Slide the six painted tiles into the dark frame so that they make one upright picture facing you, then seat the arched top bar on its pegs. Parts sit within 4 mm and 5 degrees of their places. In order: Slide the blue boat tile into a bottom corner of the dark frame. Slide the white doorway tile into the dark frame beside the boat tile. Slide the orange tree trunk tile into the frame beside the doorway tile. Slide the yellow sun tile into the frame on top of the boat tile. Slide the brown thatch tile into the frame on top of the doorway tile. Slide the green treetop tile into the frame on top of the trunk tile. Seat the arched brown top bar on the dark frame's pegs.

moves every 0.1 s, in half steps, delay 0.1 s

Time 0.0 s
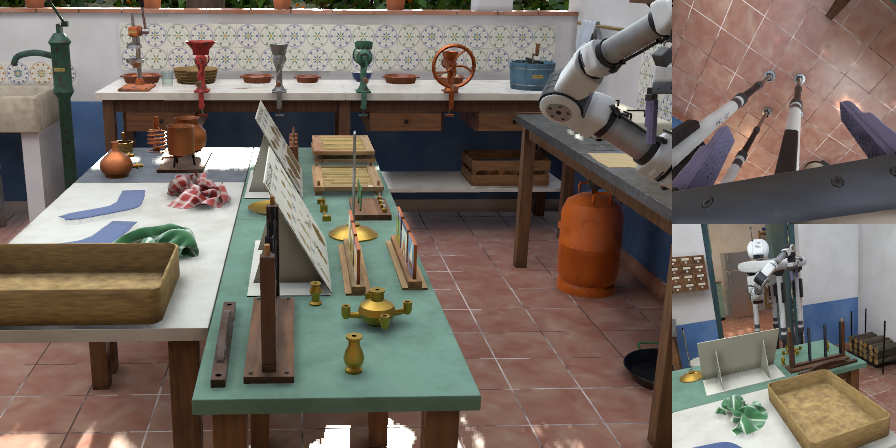C516 R646563601501599488425509565110e614553678

hold
B502502503
B508507509
B516514519
B525521528
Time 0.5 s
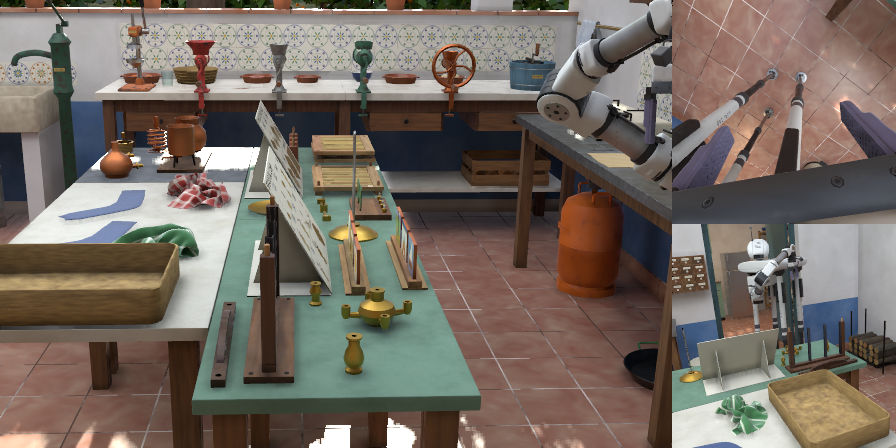C516 R644563601501599488424508564110e612553677

B532528537
B538534545
B543538551
B547542556
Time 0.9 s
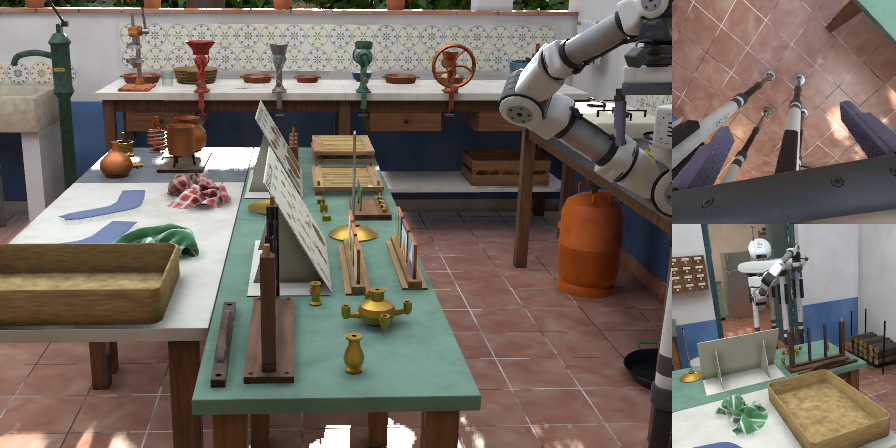C516 R629563596502599488417508555110e592553669

B549545559
B550546561
B550546560
B549544558
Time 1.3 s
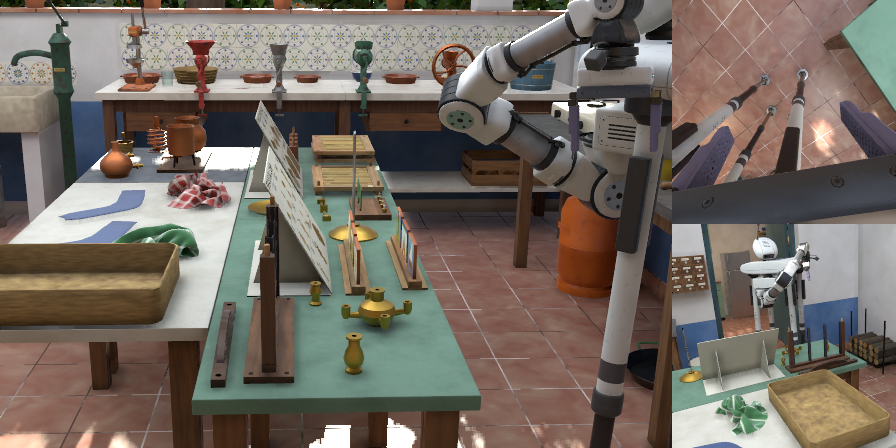C516 R608563586505599489409509540110e560553652

B546542555
B542538550
B536533544
B530526536
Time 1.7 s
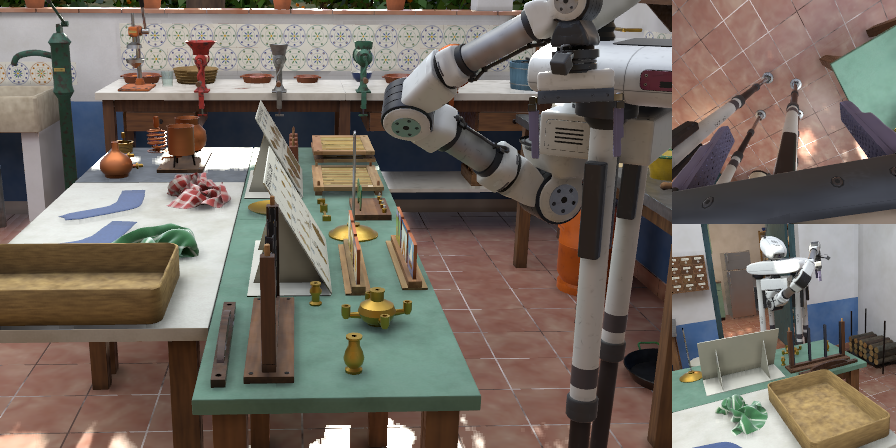C516 R590563573506599490404509526110e532553631

B523520528
B515513518
B507506508
hold
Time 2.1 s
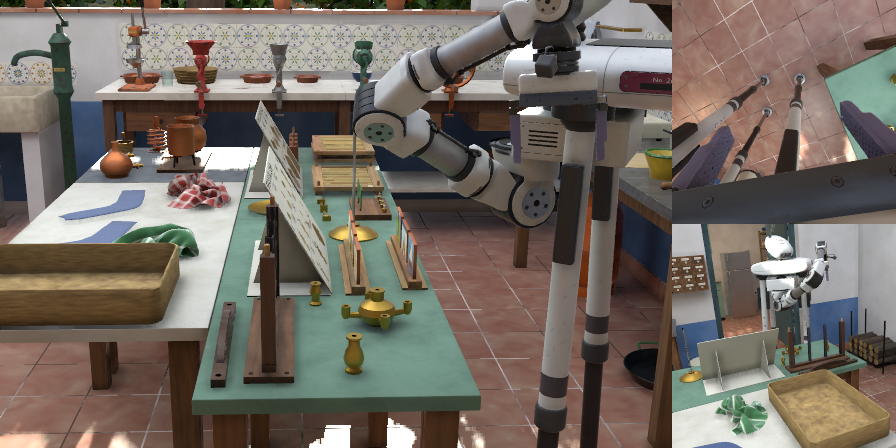C516 R583563567507599491402509519110e518553618

hold
hold
hold
hold
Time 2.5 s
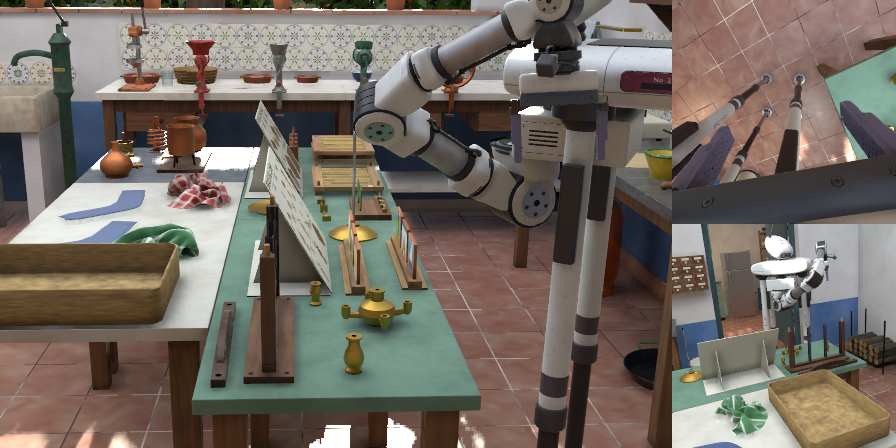C516 R583563567507599490402509519110e518553618

hold
R473508513500500500460
R443518527500498500460
R415526539502498501460e455526583
R405530545502496501500e459514614
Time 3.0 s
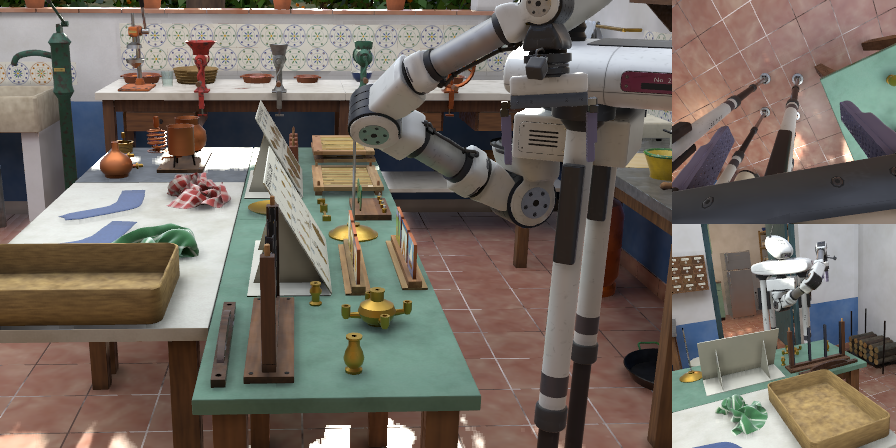C516 R578565569507599490402509519110e515556621

R400532550e468512628
R402532555501496503460e475520622
R402532560503496504460e488516624
R406532564504496502473e499510628
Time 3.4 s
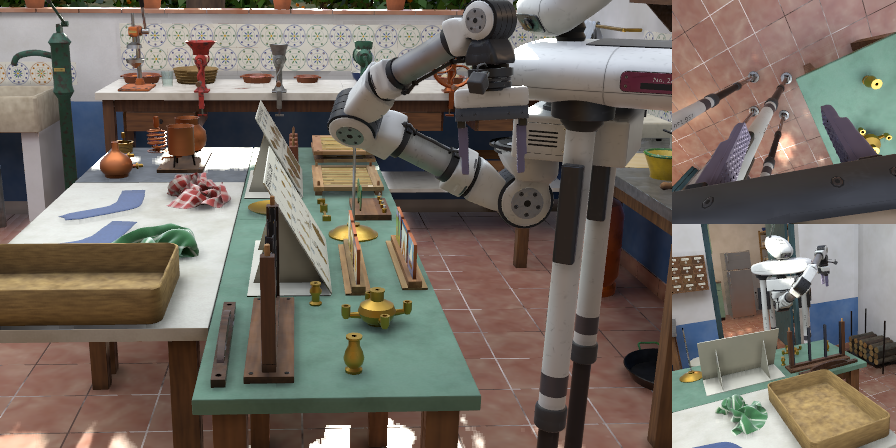C516 R558571579507599491402508516067e507560645

R409532568504496502500e510510629
R413532572501494503500e524506629
R416534576501496503500e529512623
R420532580504496502500e540508619
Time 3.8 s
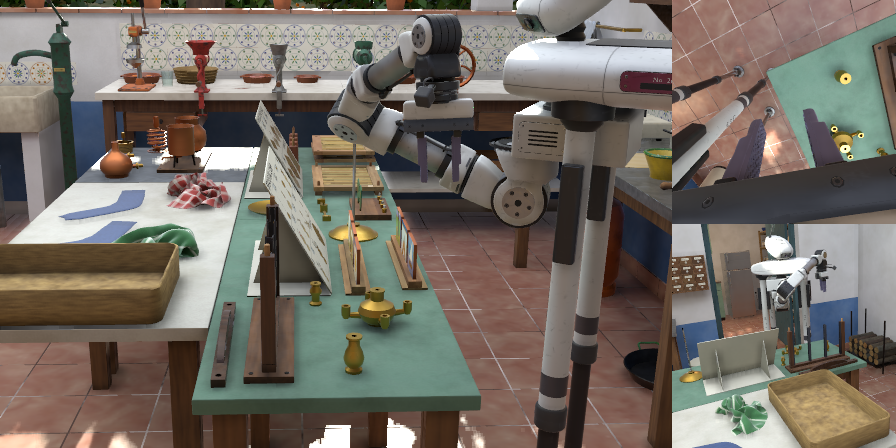C516 R540578593506600493401507513040e509562672

R424532582504496502500e551504611
R427532586503494504500e557502604
R429532590503494504500e557510595
R431532590503494504500e561508587
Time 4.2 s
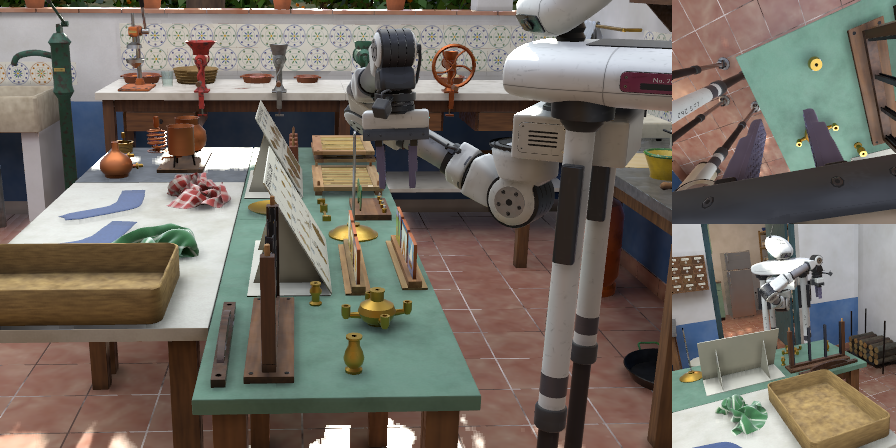C516 R524585610505600494401506510040e518564695

R436532593504496502500e566506581
R439530597504496502500e570504574
R444530600504494502500e573502567
R448528601503494504500e568508560
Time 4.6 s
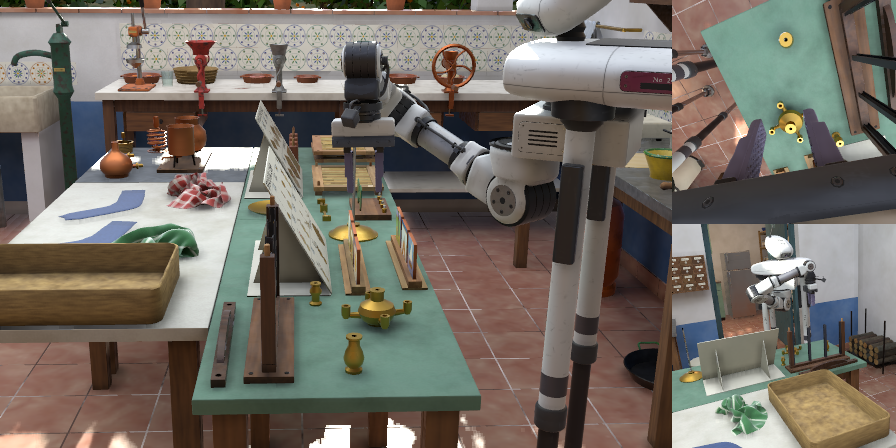C516 R511591629504600496400505506040e531566712

R453528604503494504500e571504554
R457528606e567510548
R462526609504496502500e573500542
R468526610504494502500e568506537
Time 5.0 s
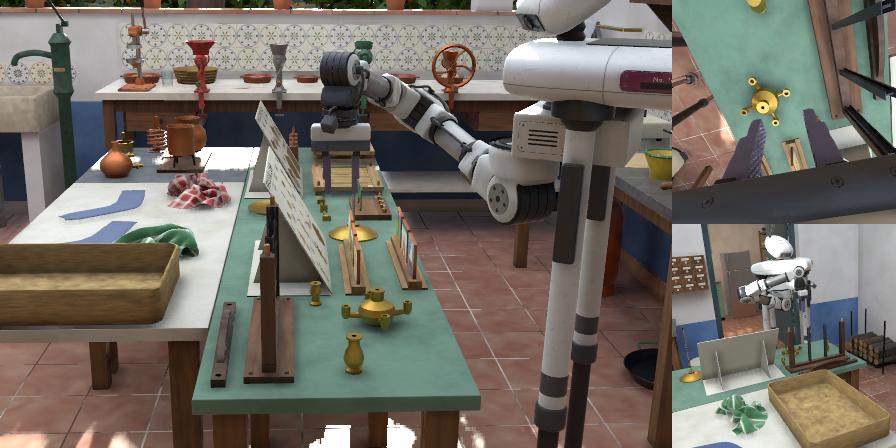C516 R500598653503600497400503502040e549568726

R475526611504494502500e574494531
R478526612502496501500e568506530
R486524614504496502500e562514528
R492524613503496504500e567506523
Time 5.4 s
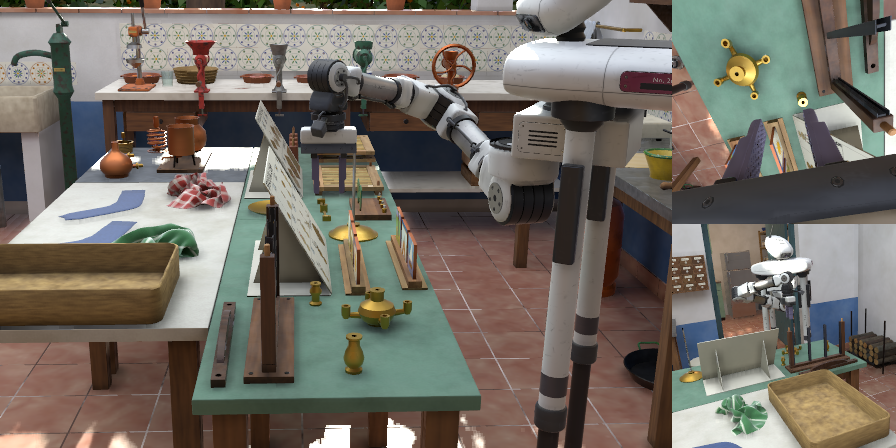C516 R495603676502600498400502499040e563569732

R498524614503496504500e567504519
R501522615502496501500e556516518
R500522613502496501500e548522516
R500522606e546496506
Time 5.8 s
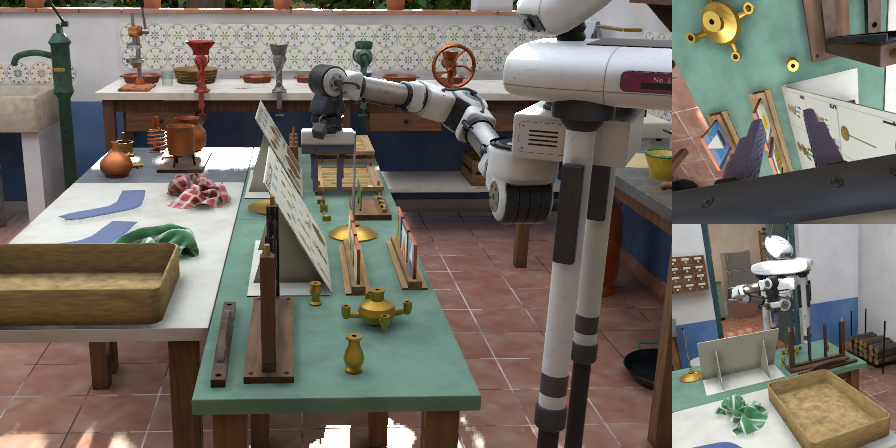C516 R495608696501600499400501496040e573571735

R503518587502498501500e539490502
R504512567e526498502
R500508538
hold
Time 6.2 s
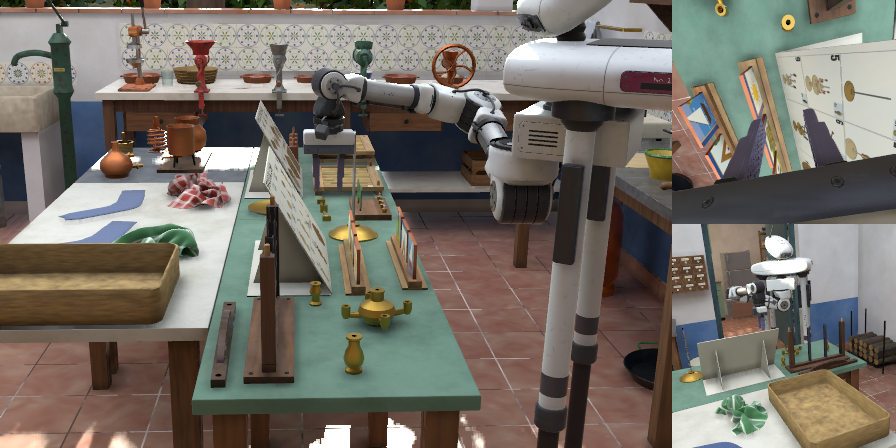C516 R496611715500600499400500494040e581571736

hold
hold
hold
R527500505
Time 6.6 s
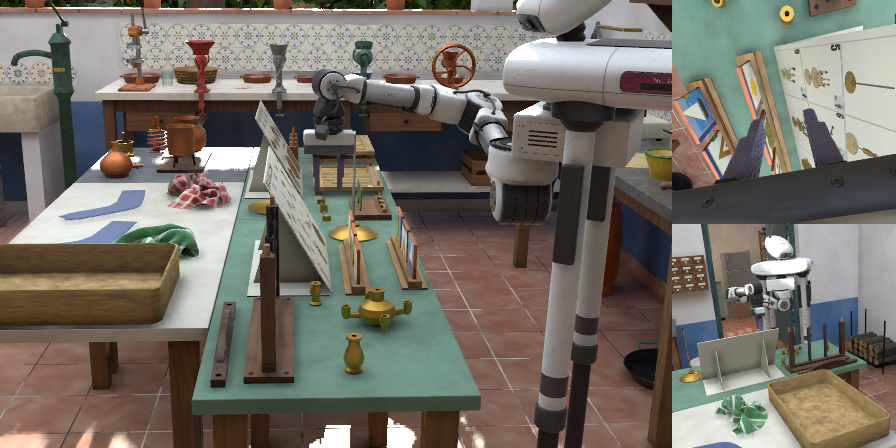C516 R495612717500600500400500494040e581572736

R556500509
R583500513
R596500514
R603502515
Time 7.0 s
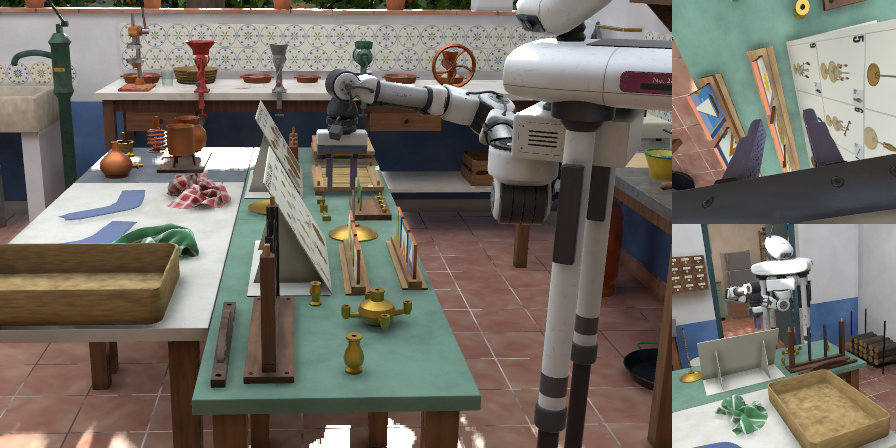C516 R505612718500600500400500494040e591573737

R604506517e615488478
R604516517e615486469
R602526516501502498500
R592544514
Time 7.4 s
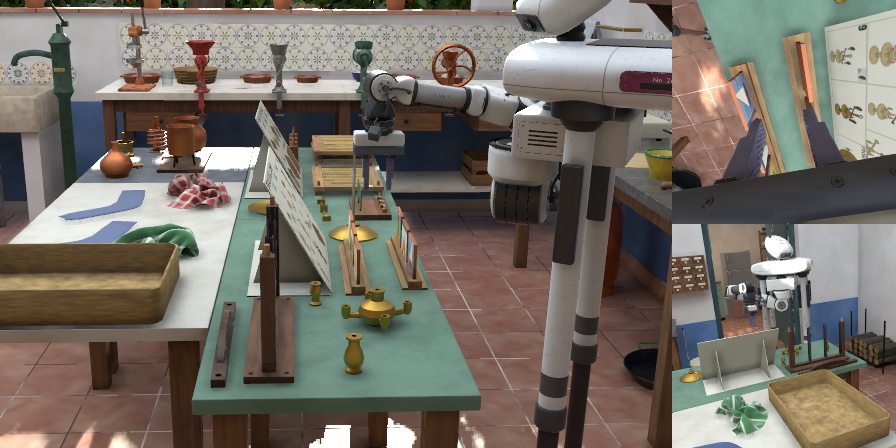C516 R526613721500600500400500494040e614572733

R581560513
R563574510
R544580507
R523574503
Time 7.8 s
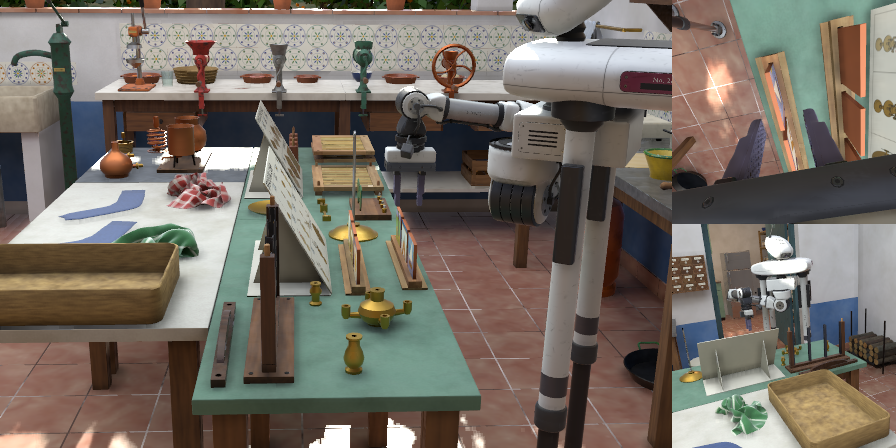C516 R543625723500600500400500495040e631581728

R510558503
R502534501
hold
hold
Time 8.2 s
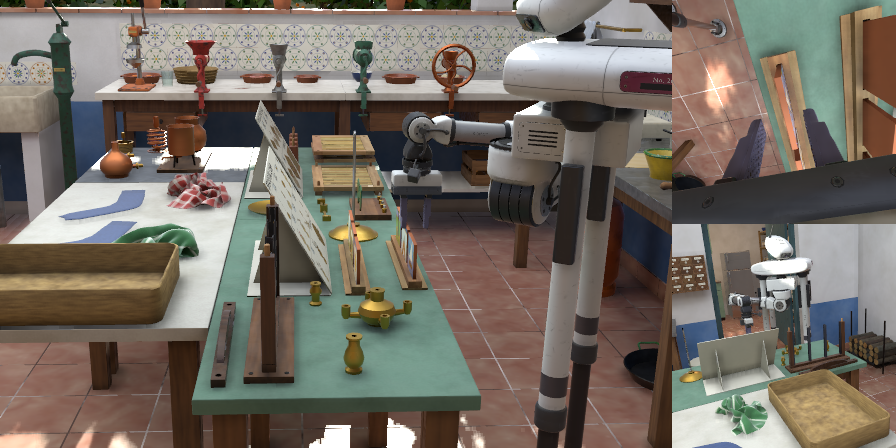C516 R546637724500600500400500495040e635588728

hold
hold
R499514502
R497530501
R497542501501500498500
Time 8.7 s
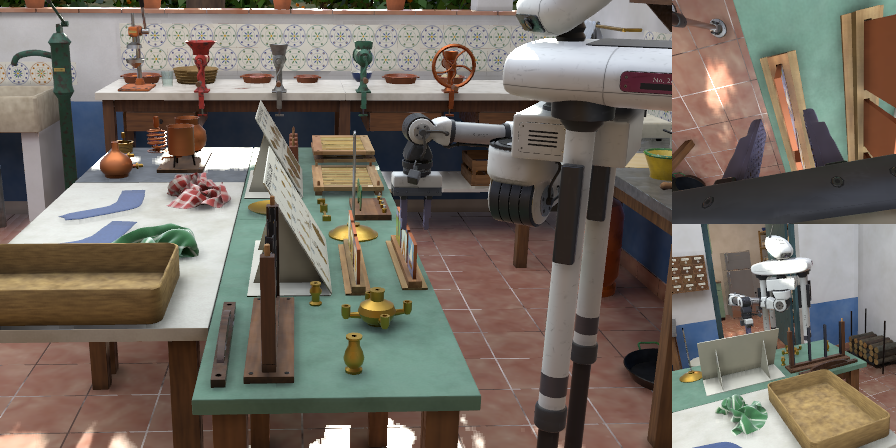C516 R546638724500600500400500495040e635588728

R497546501
R500538500
R500528500500500500460
R500516500
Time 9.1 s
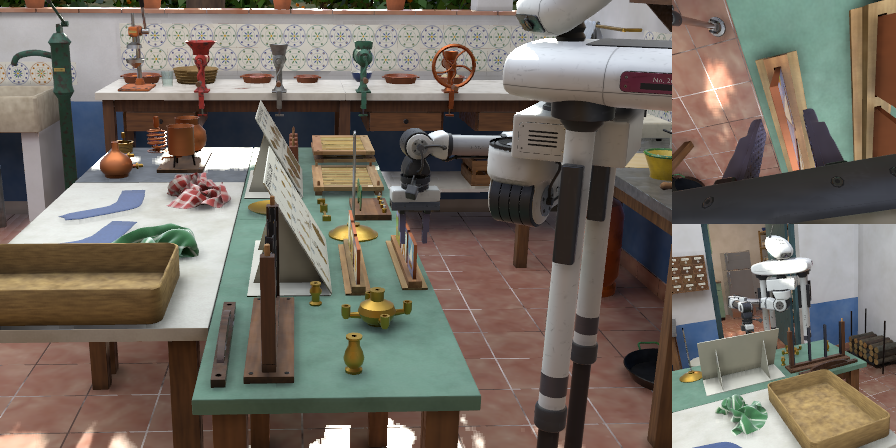C516 R546646724501600500400501495040e634592728

R500510500
hold
hold
hold
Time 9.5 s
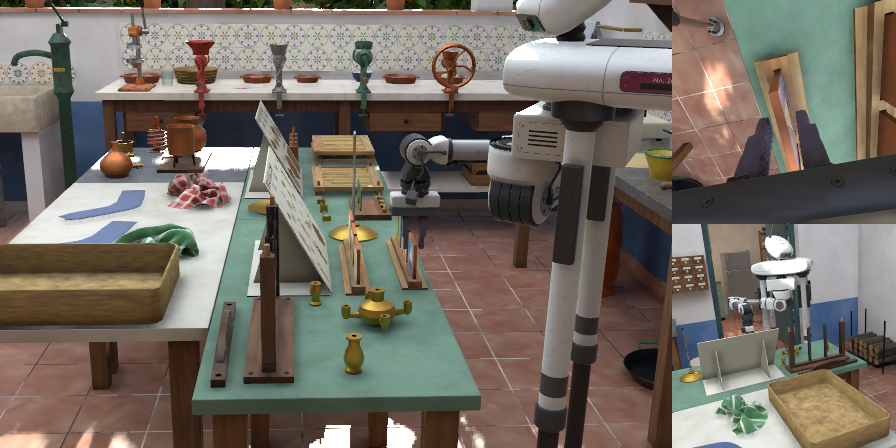C516 R546649724501600500400501495018e635593728

hold
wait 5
R502498501
hold
hold
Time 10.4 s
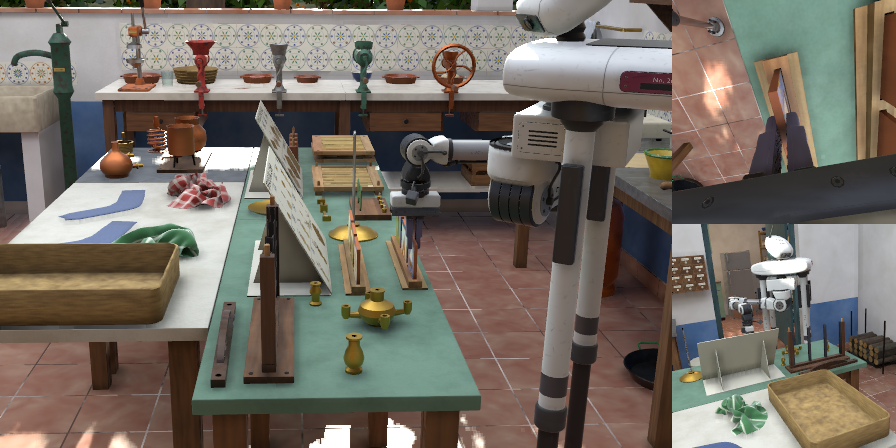C516 R546649724501600500400501495007e635593728

hold
R500500500e499512502
Re495540504
Re491560504
R500500500500502500500e492568503
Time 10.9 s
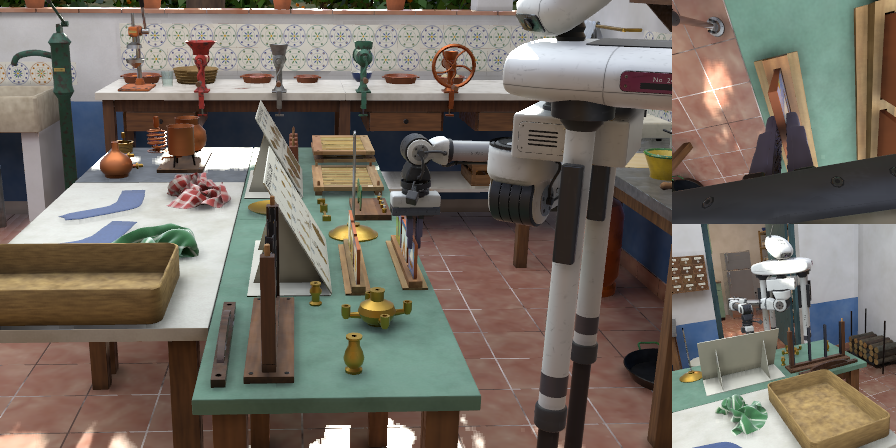C516 R546649724501600500400501495007e635596728

Re493568501
Re487564500
R500486500
R500470500e495484504
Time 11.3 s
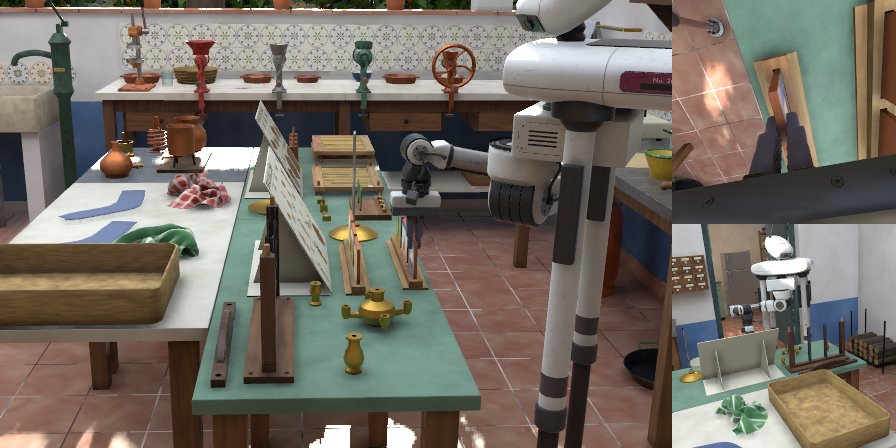C516 R546649724501600500400501496007e633610729

R500442500
R500414500
R500394500
R501386498500502500500
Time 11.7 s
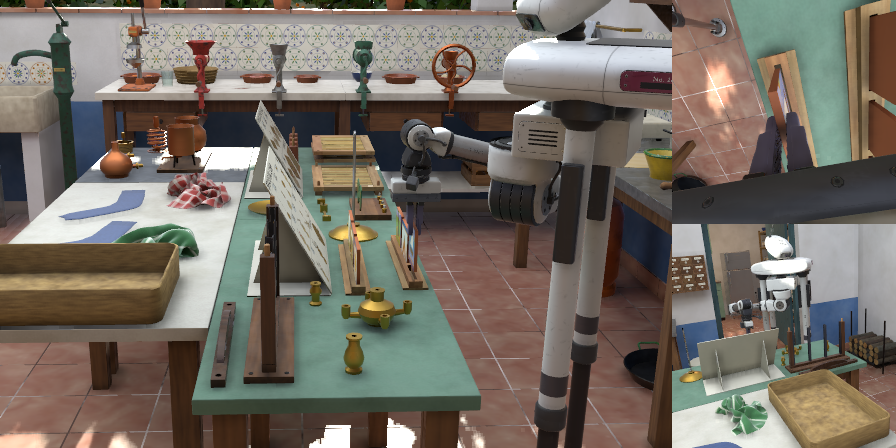C516 R546638724501600501400501496007e631604730

R499384497500516500500
R496386494500532500500
R489388486500546500500
R482390477500554500500
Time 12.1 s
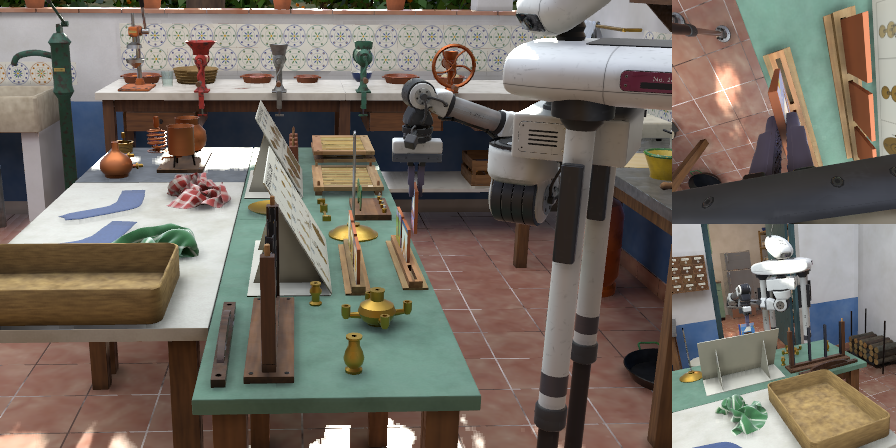C516 R546615724501600501400501507007e628589731

R474396464499558502500
R467404451499562502500e469392477
R456418437499566502500e460400477
R446434425500570500500e437428492
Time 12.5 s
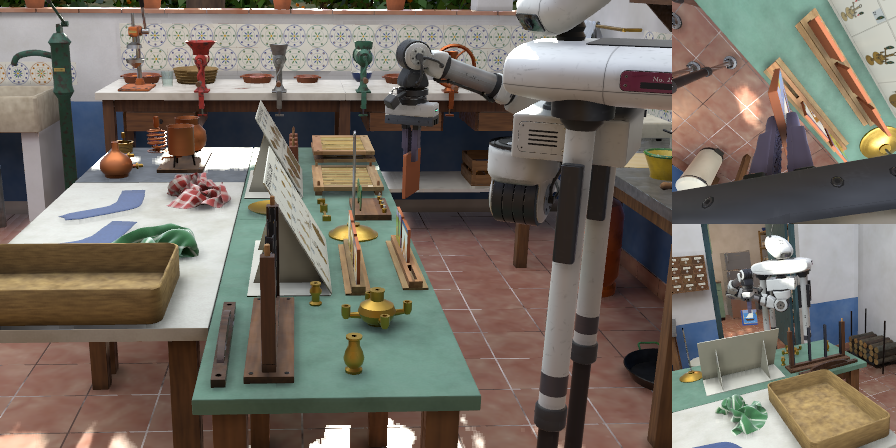C516 R541593717501600500411501546007e622568729

R440454415499574502500e417460509
R436470411499576502500e405476514
R433484407499578502500e405472505
R434494405499578502500e408466495
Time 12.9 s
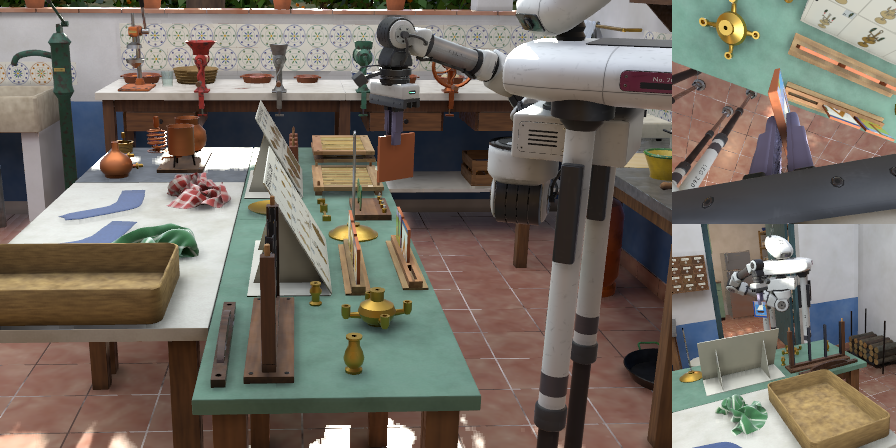C516 R529583700501600500445501584007e607557729

R434498405499580502500e412458484
R434500405499580502500e400472485
R432500404499582502500e385490488
R431500406499580502500e375502485
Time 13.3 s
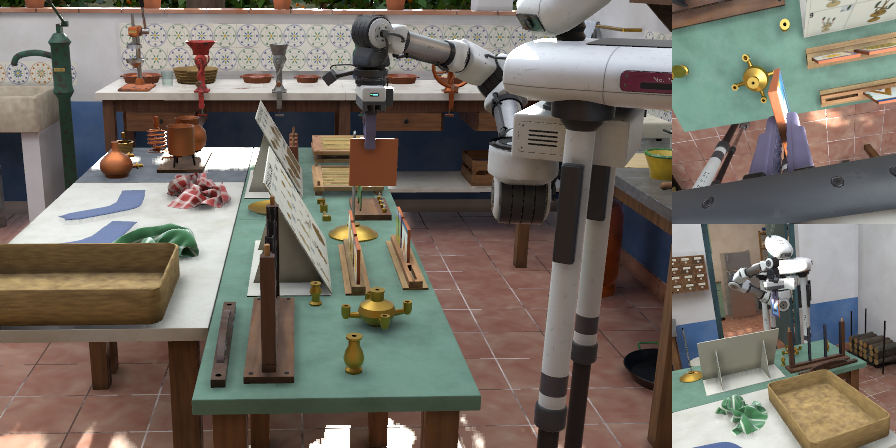C516 R515582681500600500498500600007e588550727

R432500404499580502500e378502475
R434500405499578502500e381500464
R434500405500576500500e385500457
R434500405500574500500e385506448
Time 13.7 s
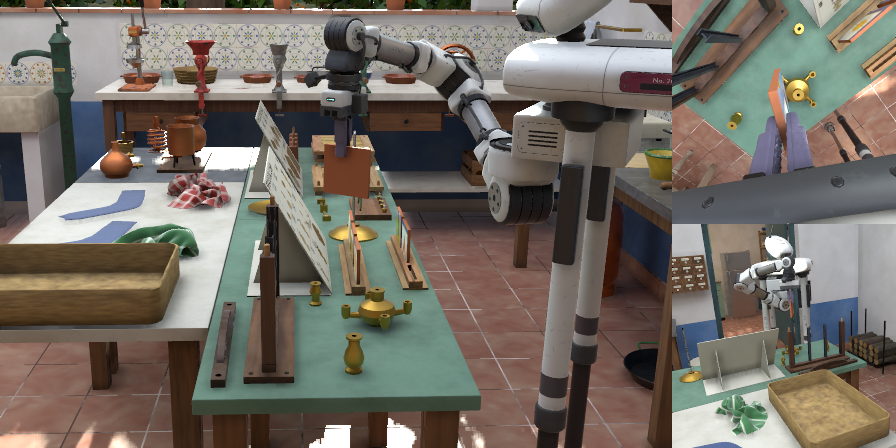C516 R501582662500600500551500586007e563550722

R432500404499572502500e388514442
R434500405499570502500e397512434
R434500405497566501500e404512428
R434504405500560500500e420502420
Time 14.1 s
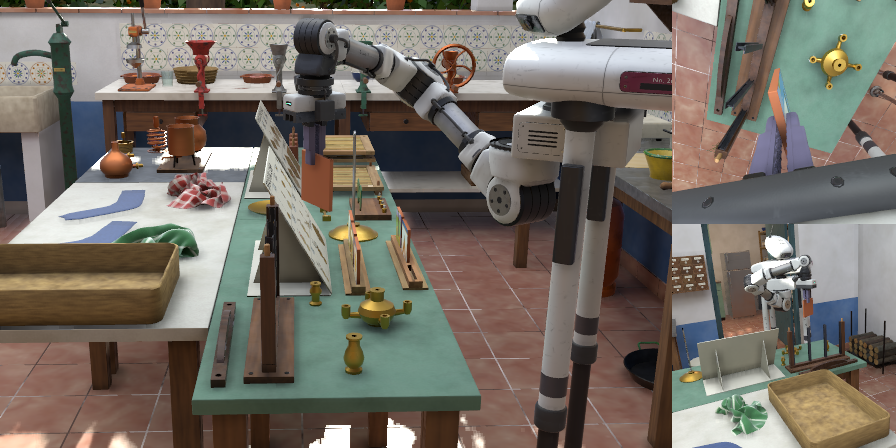C516 R488582642500600500587500550007e540551710

R434508410500554500500e428502418
R438512414499548502500e433510421
R450520431499534502500e449516438
R465530450499520502500e466516458
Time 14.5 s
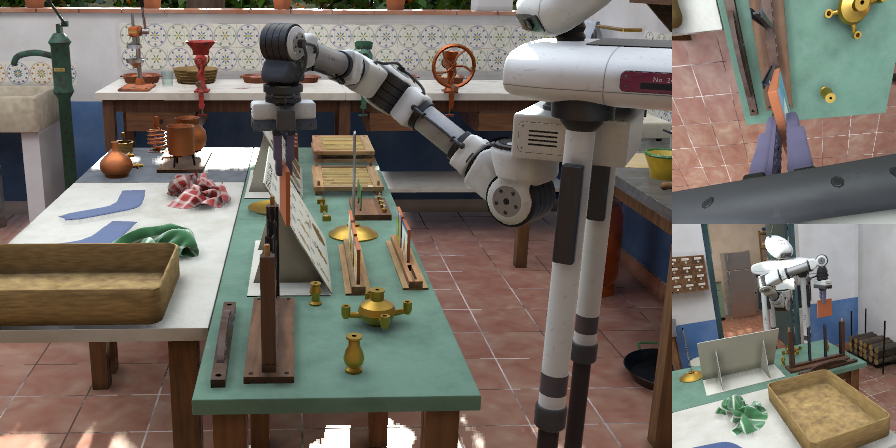C516 R474583624500600500599499513007e524552693

R480524474e483510480
hold
hold
hold
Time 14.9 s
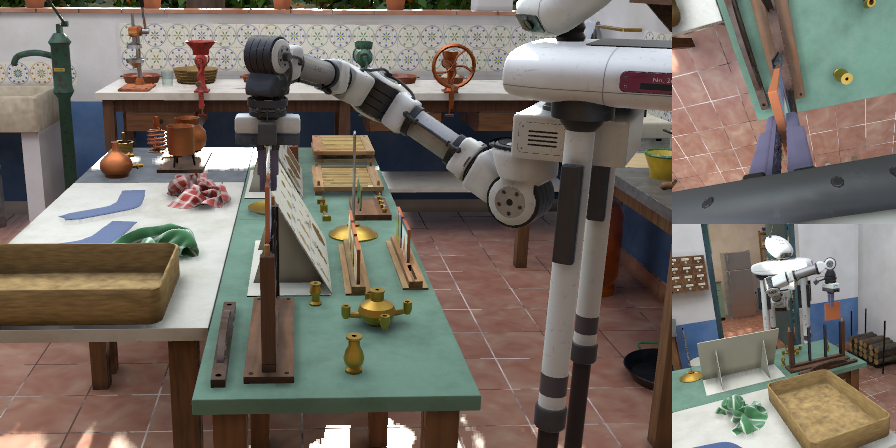C516 R469587617500600500600500505007e519555687

hold
R499504502
R499508502
R499510502498500499500
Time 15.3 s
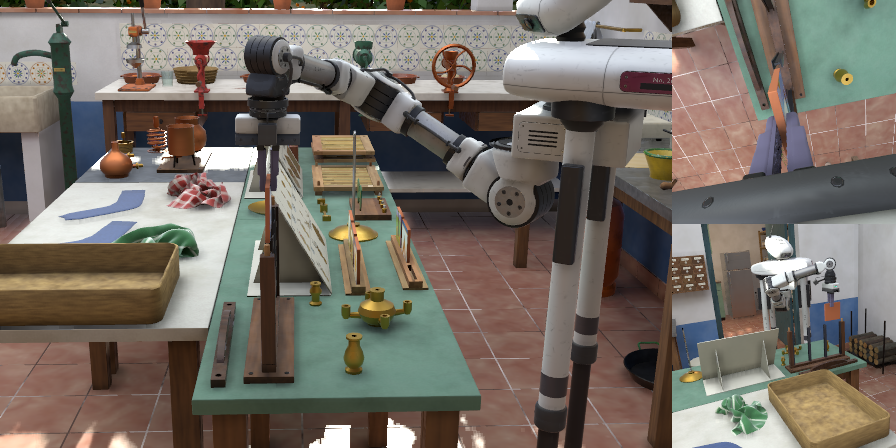C516 R469588617500600500600500505007e519555687

R499510502
R501512503
R501512503498500499500
R499512502
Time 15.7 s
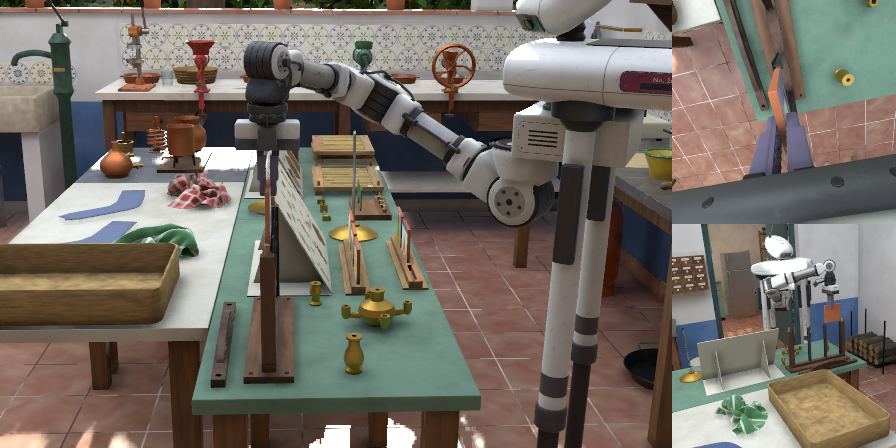C516 R469590617500600499600500505007e519556688

R499510502
R500510500
R500510500
R500512500
